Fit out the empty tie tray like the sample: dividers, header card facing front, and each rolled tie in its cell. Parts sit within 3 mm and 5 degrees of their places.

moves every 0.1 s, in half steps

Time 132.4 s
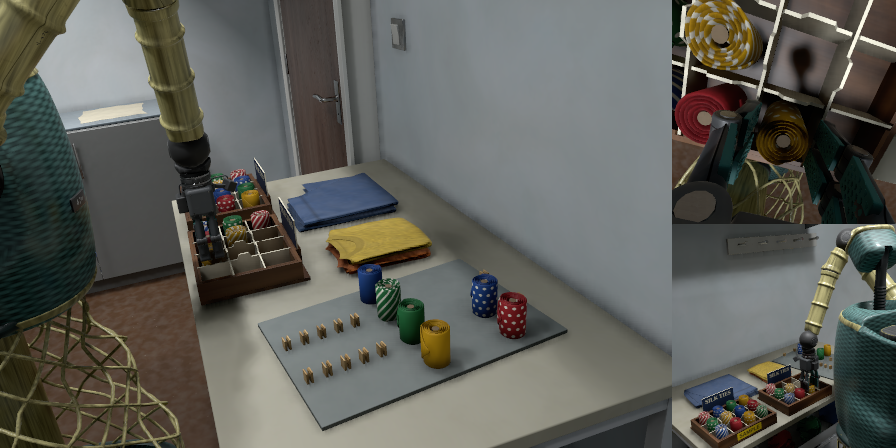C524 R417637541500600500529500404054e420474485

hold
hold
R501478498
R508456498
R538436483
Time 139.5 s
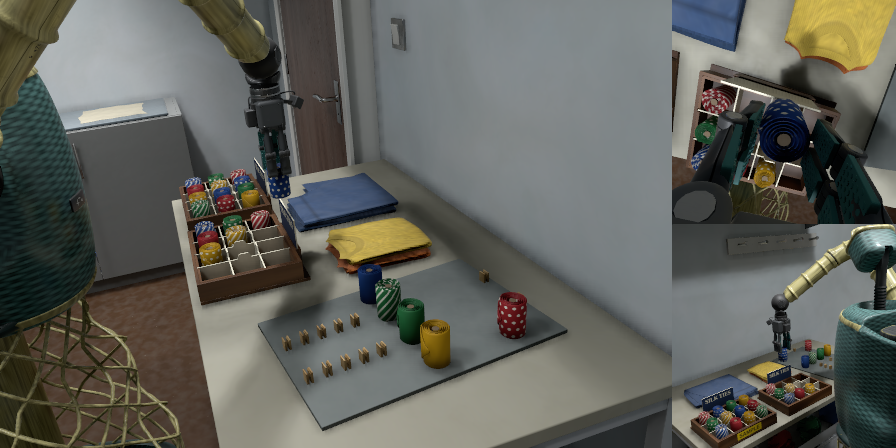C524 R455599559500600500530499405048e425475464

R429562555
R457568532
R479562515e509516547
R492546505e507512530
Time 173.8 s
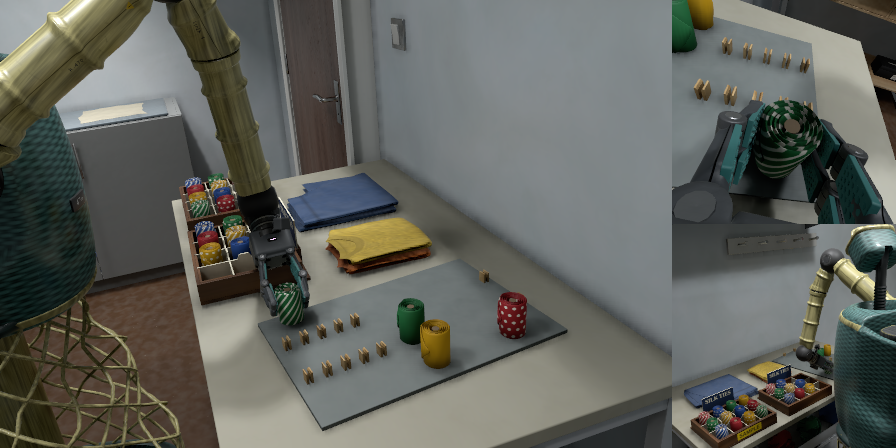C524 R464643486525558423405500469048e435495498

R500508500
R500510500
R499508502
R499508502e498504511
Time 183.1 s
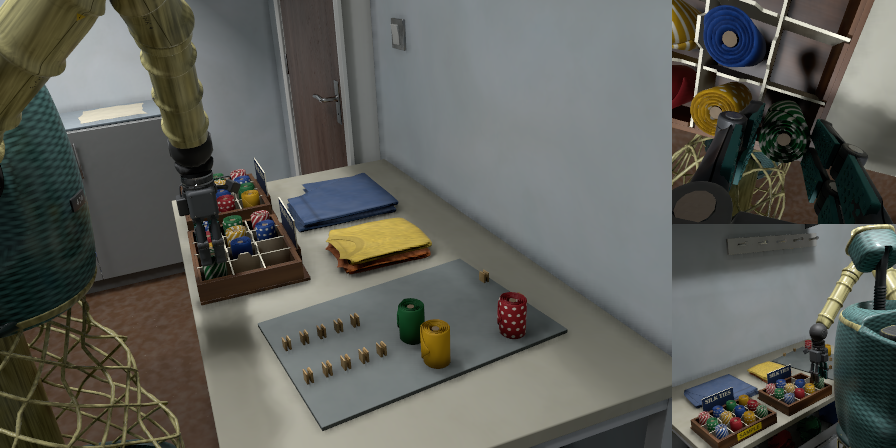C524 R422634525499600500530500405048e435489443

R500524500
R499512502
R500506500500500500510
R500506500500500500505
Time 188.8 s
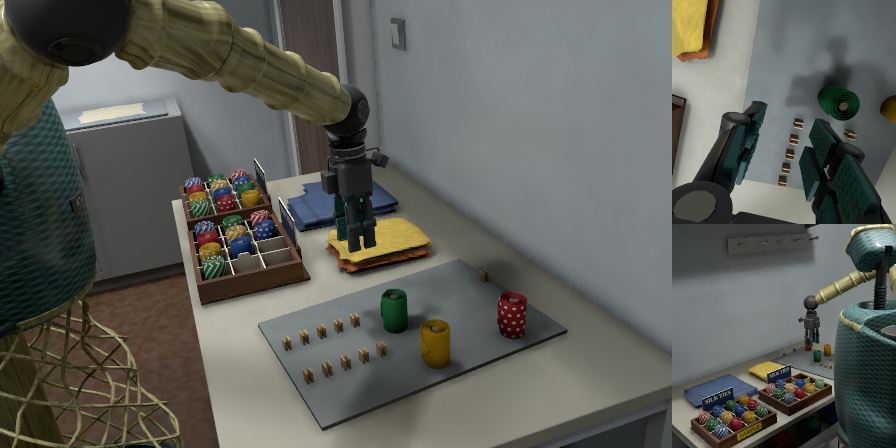C524 R496614495500600500535499406045e433505407

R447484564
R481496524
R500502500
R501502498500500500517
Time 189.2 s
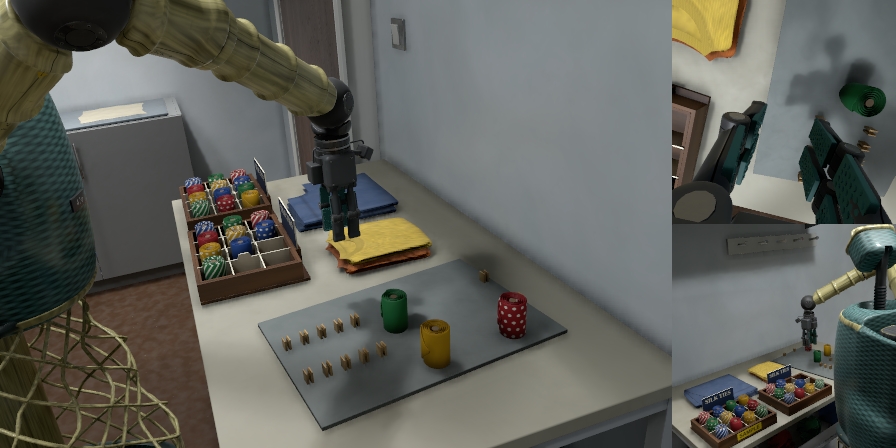C524 R492613500500600500535500406045e433502411

R507502492
R519506481500502500500
R540518454
R561528430500504500500
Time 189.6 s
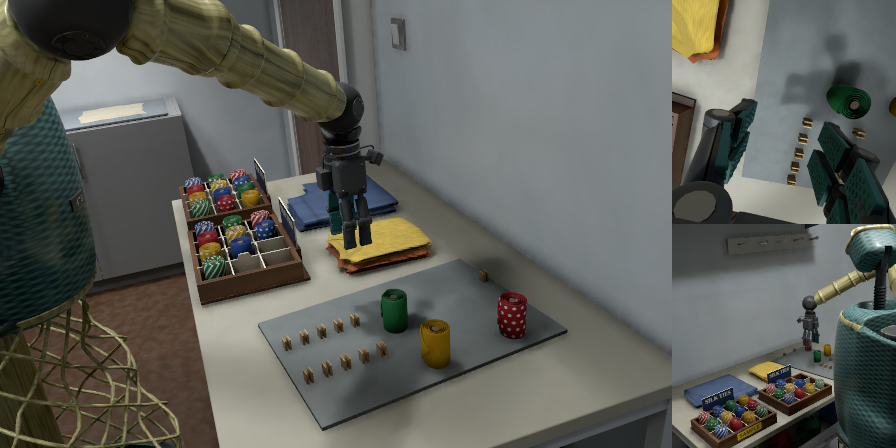C524 R498615494500600500534500406062e433504409

R569534420500506500500
R567534424500506500500
R554538437500504500500
R540538454
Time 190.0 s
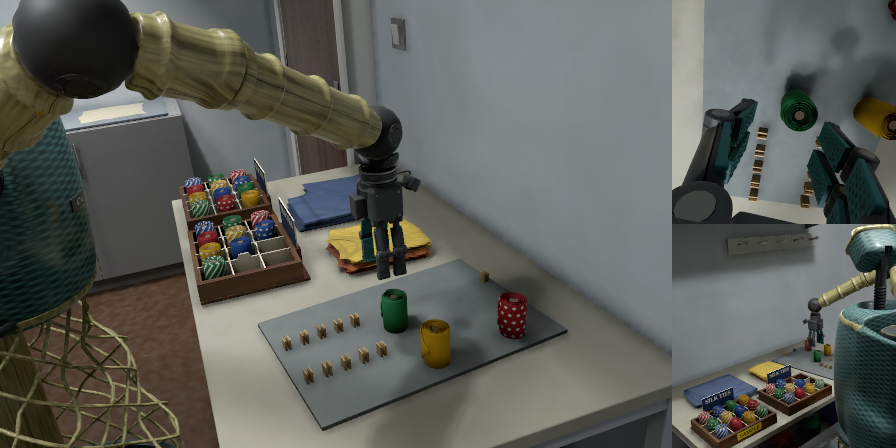C524 R511623479499600500531500405062e435512403

R523534474501502498500
R511524490
R501516498
R500508500498500499500
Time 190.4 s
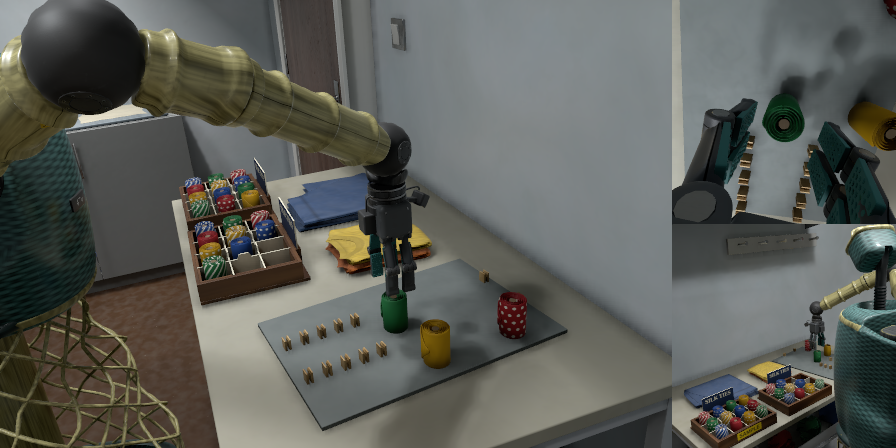C524 R513628476500600501530501405062e436516402

hold
hold
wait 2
R499512502
R501524503
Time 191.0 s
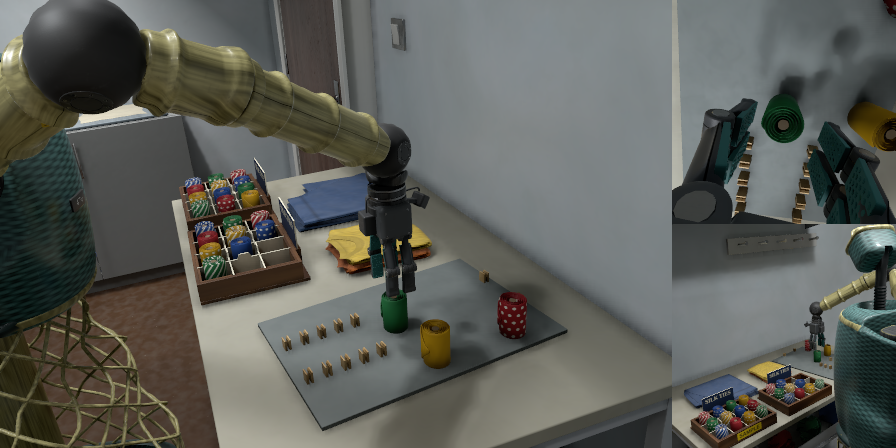C524 R513628476500600500530500404062e436517402

R501532503
R499532502
R497526501
R500518500
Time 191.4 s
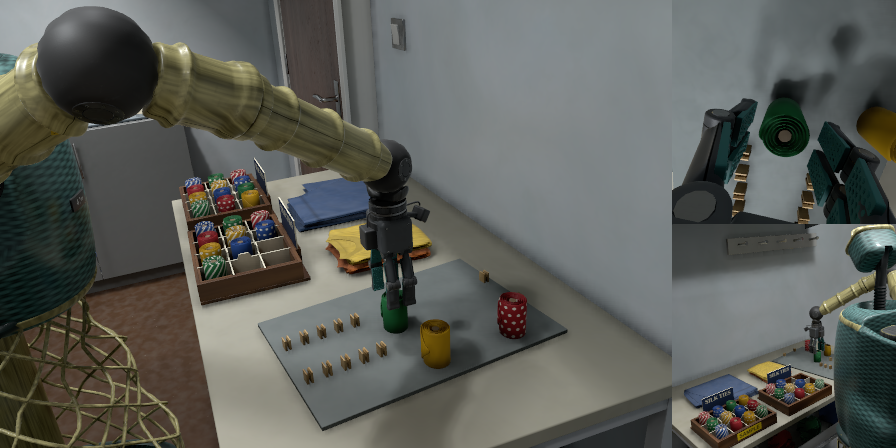C524 R513636476500600500530500404062e438520403

R500510500
hold
hold
R500500500500500500481
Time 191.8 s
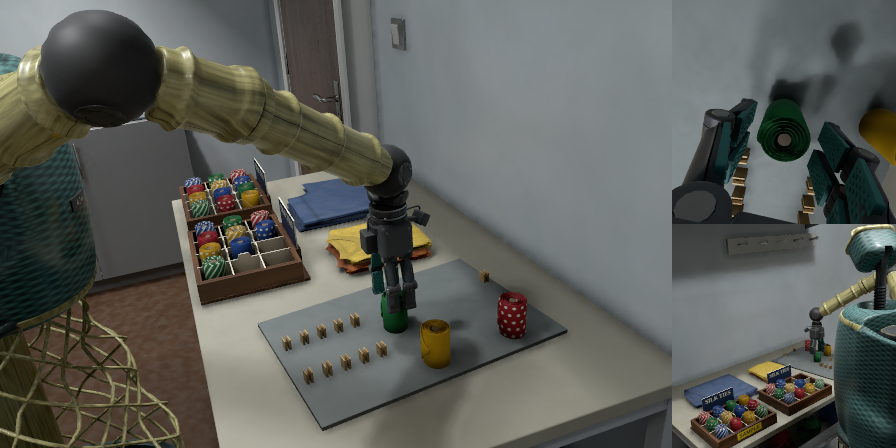C524 R513637476500600500530500404062e439520403

hold
hold
hold
R499498502
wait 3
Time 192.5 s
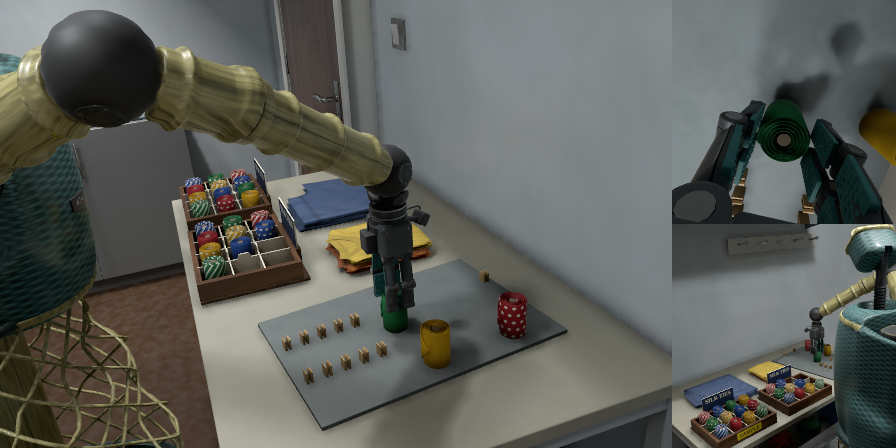C524 R513637476500600500530500404047e439520403

R500482500
R498460503
R485428517
R469410535
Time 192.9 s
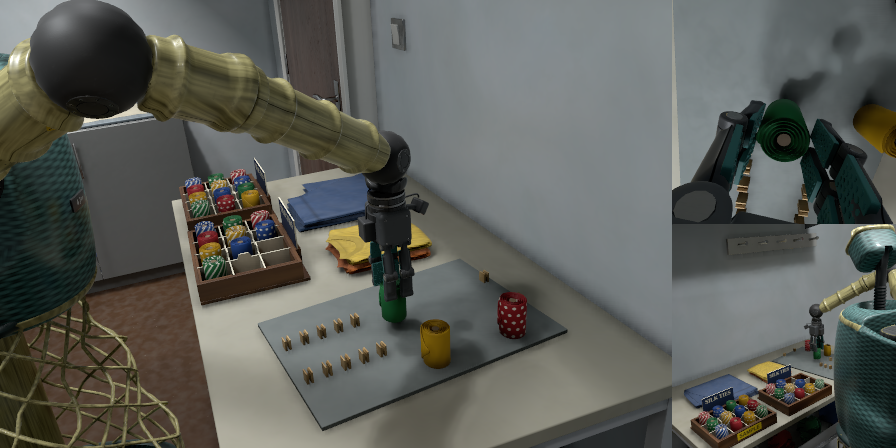C524 R512629478500600500530500405047e436516403

R451414562
R435432580
R427452589
R423464593
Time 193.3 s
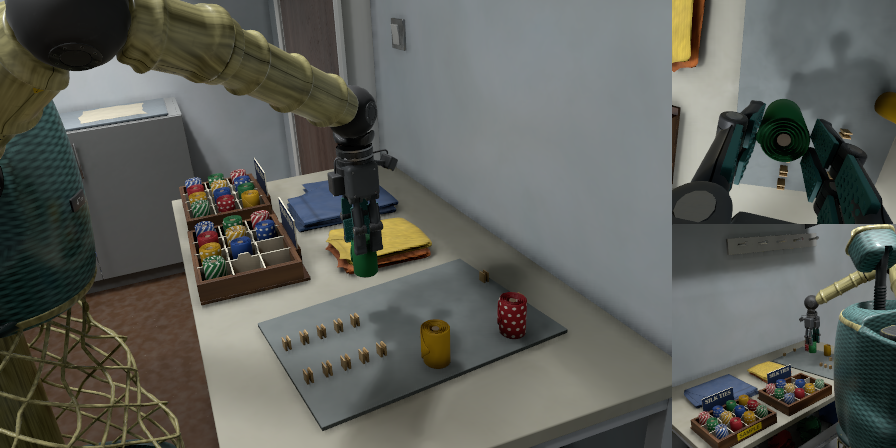C524 R499614493500600500530500405047e433505408

R420472594
R419476596
R419478599
R418478598
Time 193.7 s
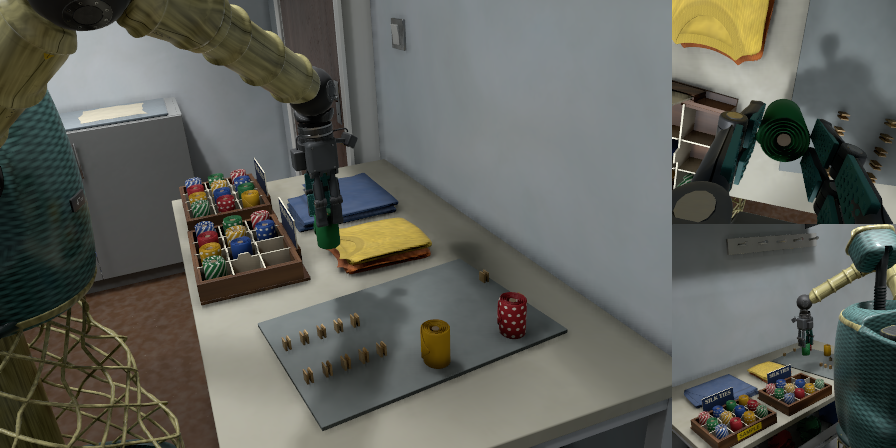C524 R482609513500600499530499405047e433496419

R419480596
R419480596
R418488598
R419496596
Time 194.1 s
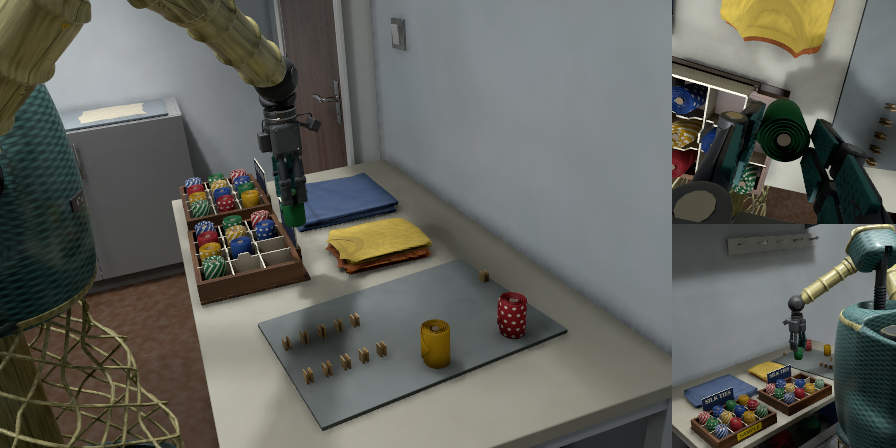C524 R465605533500600499530499404047e433489434

R424512592502500501500e503480584
R434530579
R454544554
R475550529
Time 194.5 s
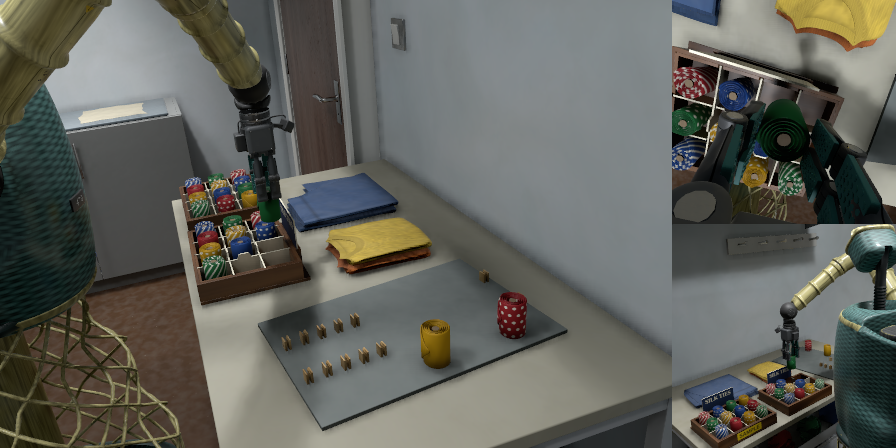C524 R451610549500600499530499404047e434486451

R490540513
R498528503
R499516502
R500508500
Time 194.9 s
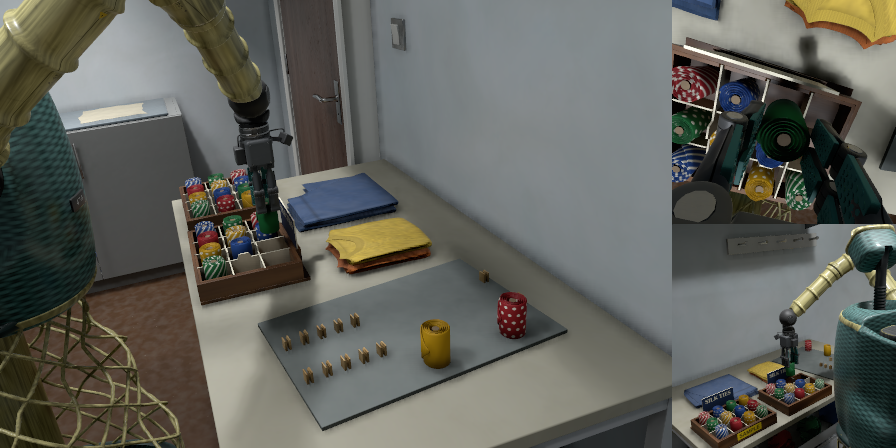C524 R450617551500600500530500404047e437489455

hold
R500500500
hold
hold
R500516500
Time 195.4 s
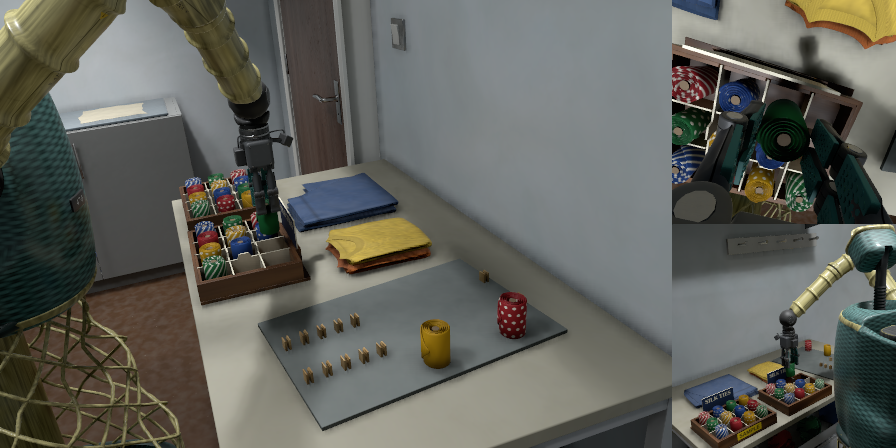C524 R450618551500600500530500404047e437489455

R500534500
R500552500
R500560500
R499560502
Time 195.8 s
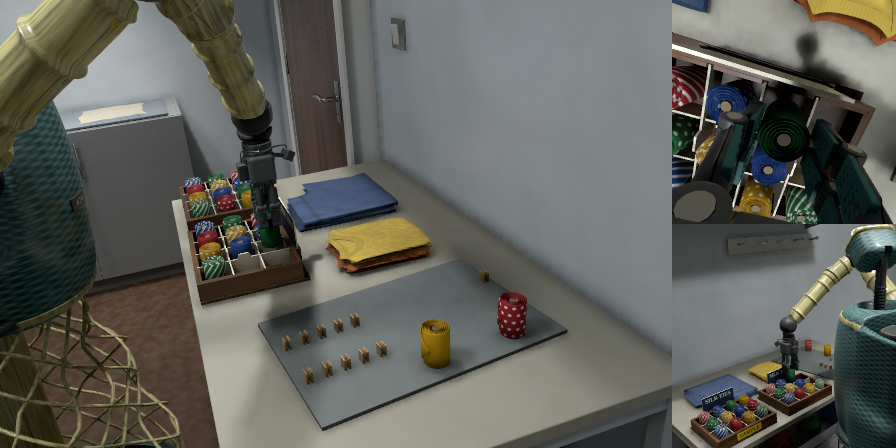C524 R450628551499600500530500404047e440494459

R500550500
R497538501
R498524499
R500512500
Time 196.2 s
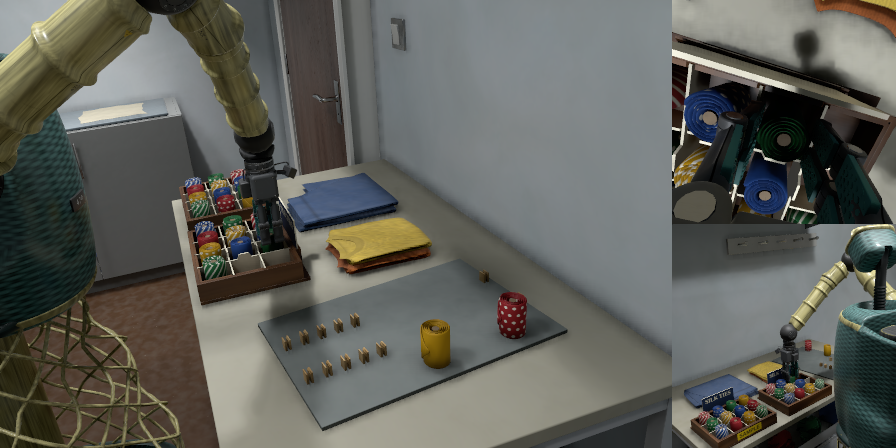C524 R449636551500600500529500404047e443498463

R500506500500500500510
R500502500500498500507
hold
hold
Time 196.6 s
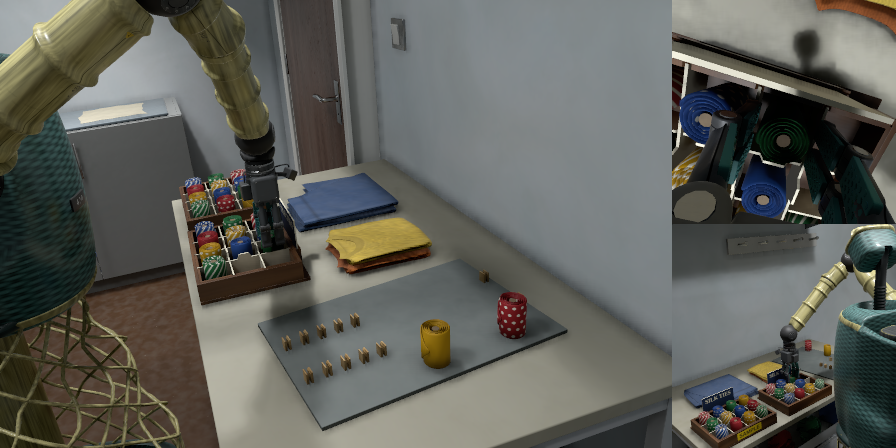C524 R450637551500600500530500405054e443498463

hold
hold
R499478502
R501452498
R513418489
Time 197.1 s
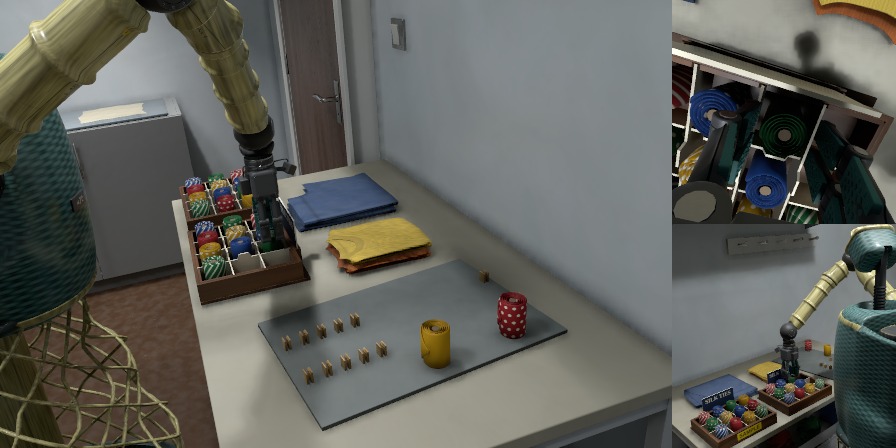C524 R450634551500600500530500405054e442496461

R531398476
R560408455
R586434435
R602466424e496512421
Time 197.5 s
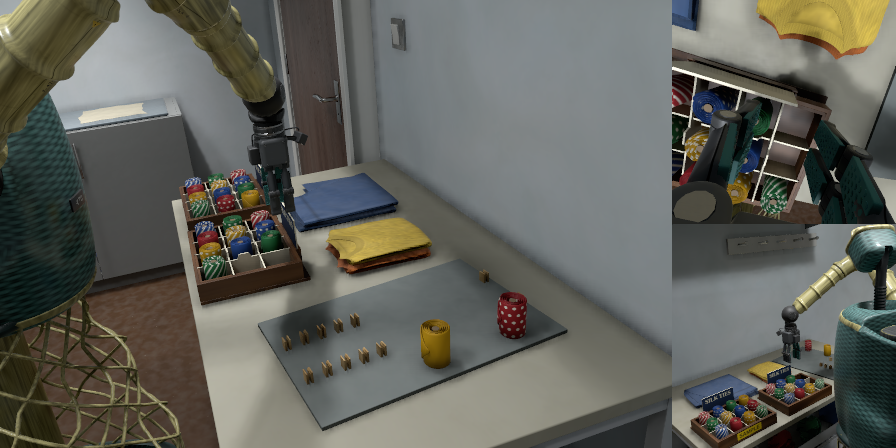C524 R461614542500600500530500405054e437492444

R608488418500502500508
R608504418
R609512416
R609514416498500499500
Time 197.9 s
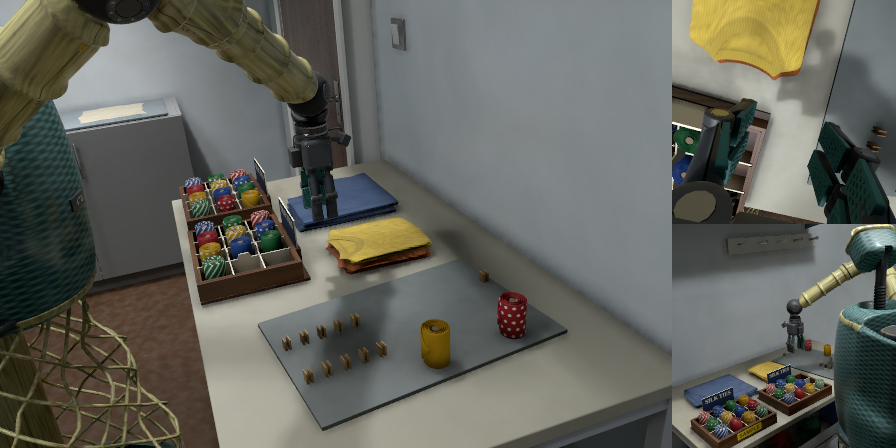C524 R484613525499600501530501405062e438498430

R608514418
R609512421
R610512419
R608512418
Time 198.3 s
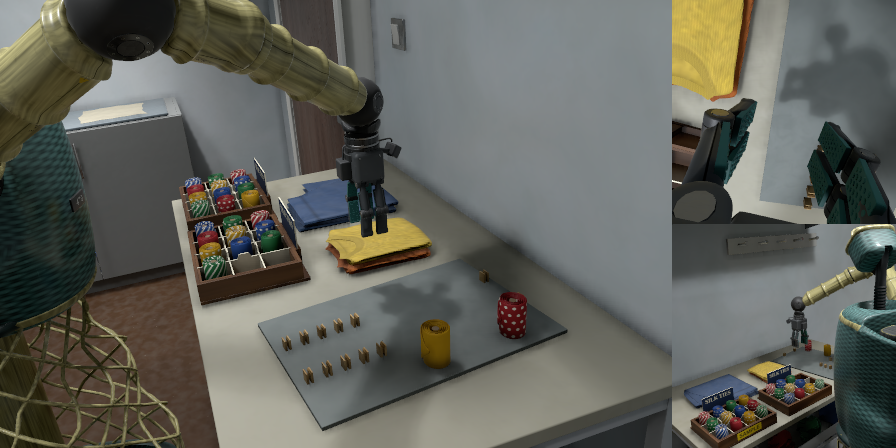C524 R508616507499600501530501405062e441508421

R608514418
R610514419
R610512419
R607514420
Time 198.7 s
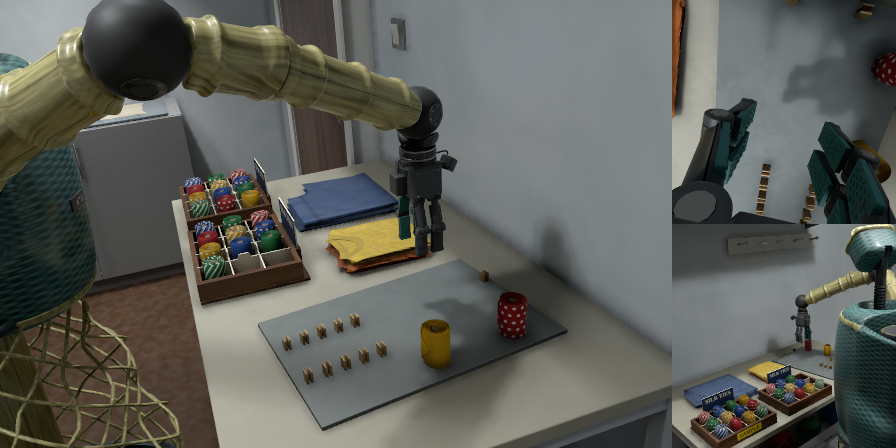C524 R531618490499600501530501405062e445518418

R607516420
R606518421
R600520427
R583524440
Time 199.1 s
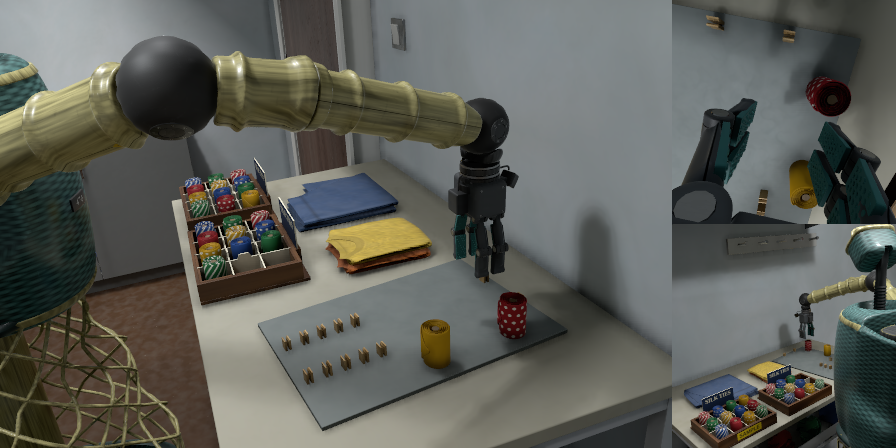C524 R551621474499600501530501405062e451531420

R561524457
R539522474
R522520487
R508516498
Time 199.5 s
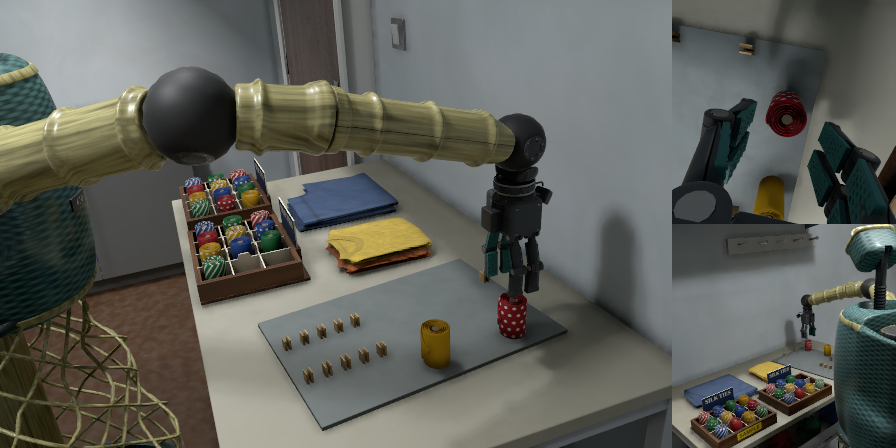C524 R563627465499600501530501405062e454540424

R503508502498500499500
hold
hold
R499500502
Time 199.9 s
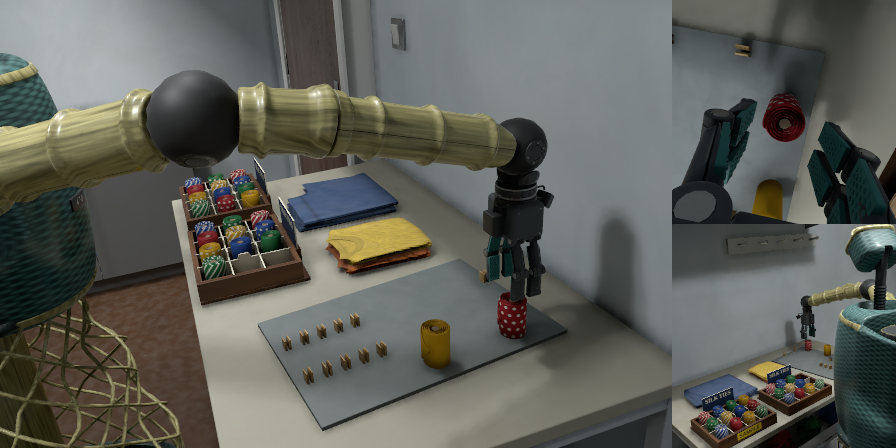C524 R563628465500600500530500404062e454540425

hold
R499502502
R499510502
R502522501
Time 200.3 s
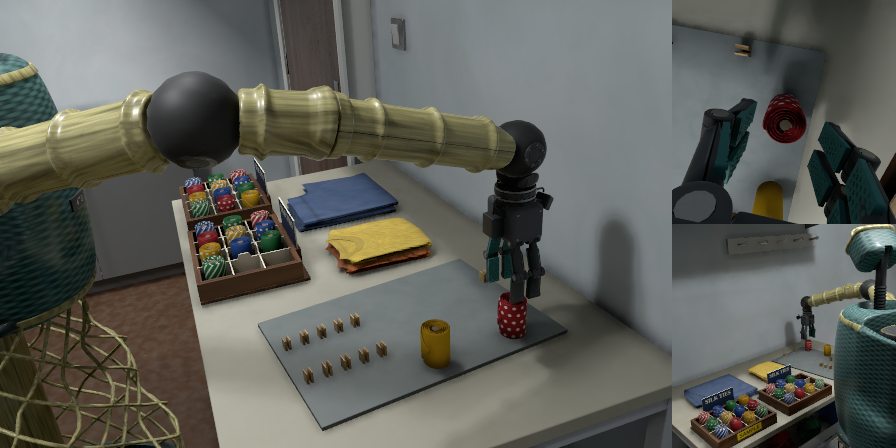C524 R563630465500600500530500404062e455541425

R502532501
R502534501
R500526500
R500516500
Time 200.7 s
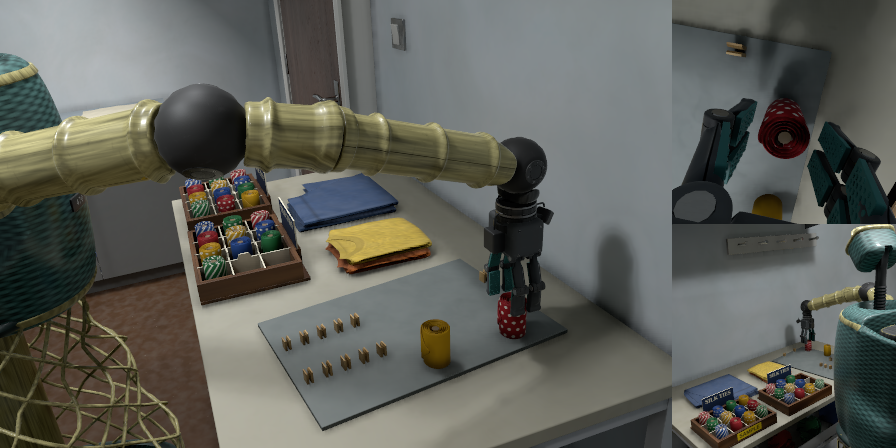C524 R564636466500600500530500405062e456545425

R498508499
R499504502500500500481
hold
R499500502
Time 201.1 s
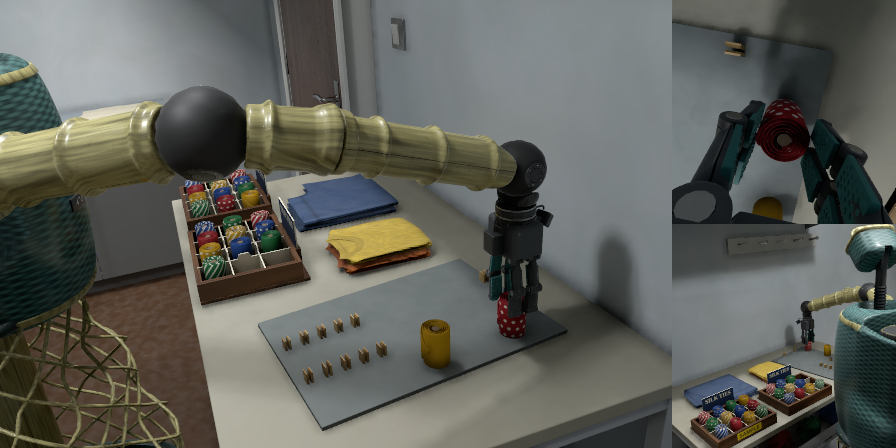C524 R564637466500600500530501404048e456545426

hold
R500496500
R500480500
R493462503
R465444519
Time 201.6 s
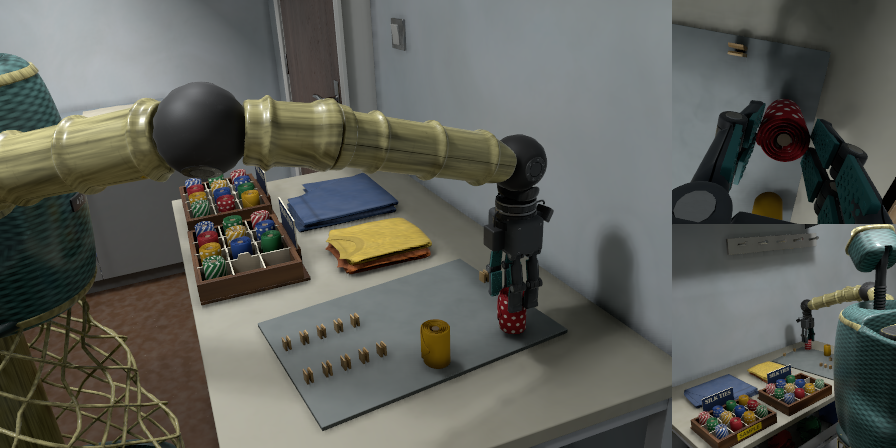C524 R563633466500600500530500404048e455543425

R432436536e469418467
R406446548e463414461
R391462556
R387480560
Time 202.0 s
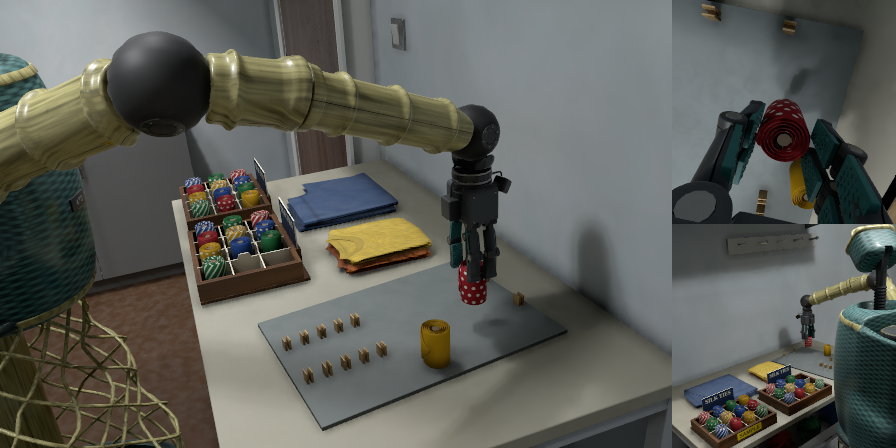C524 R545623475501600500530500405048e448526417

R387484560
R386486562
R384486561
R384486561
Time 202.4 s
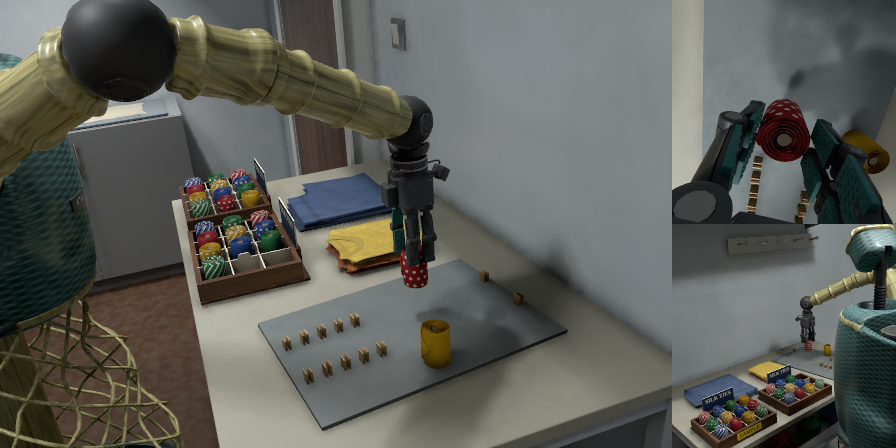C524 R524620486501600500530500404048e441515412

R384486561
R384486561
R383486562
R383488562
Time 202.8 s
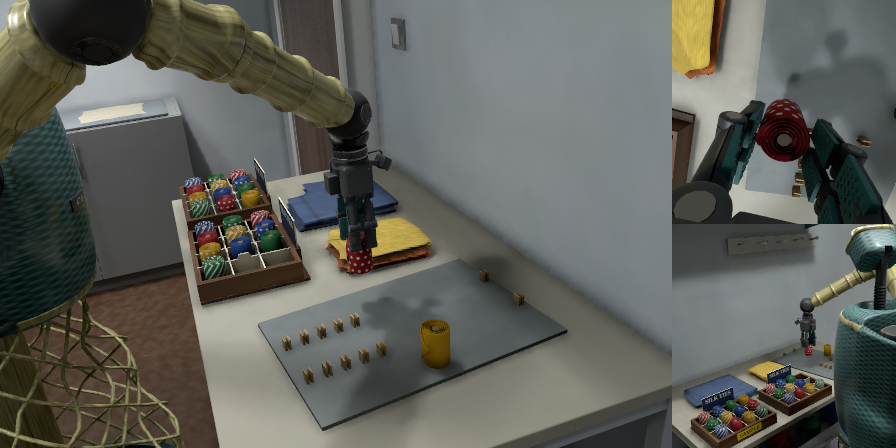C524 R496617500500600500530500404048e435504413

R383488562e480452525
R386486562
R384486561
R383488562
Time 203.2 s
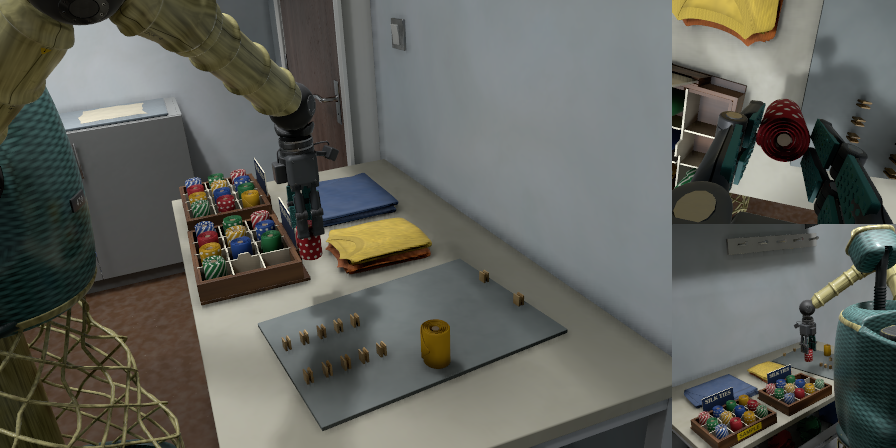C524 R472615513500600499530499404048e431494419

R384490561
R387494560
R396498556
R415504547
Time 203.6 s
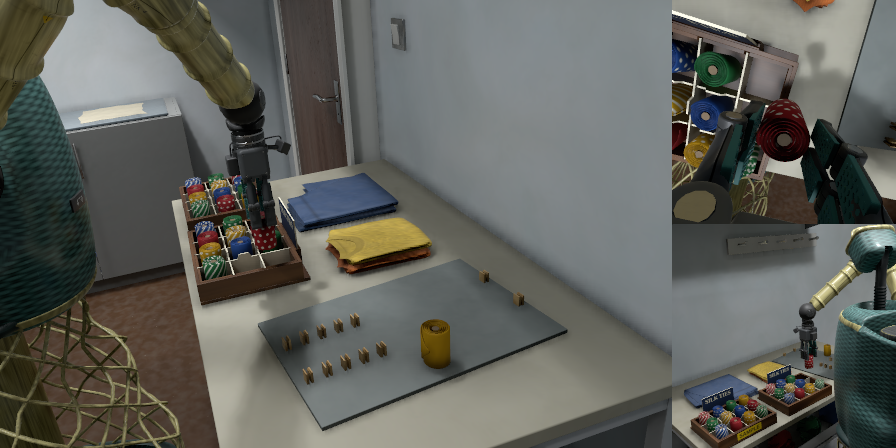C524 R448613525500600499530499404048e429486430

R434510535
R459516522
R478516513502500501500
R492512505
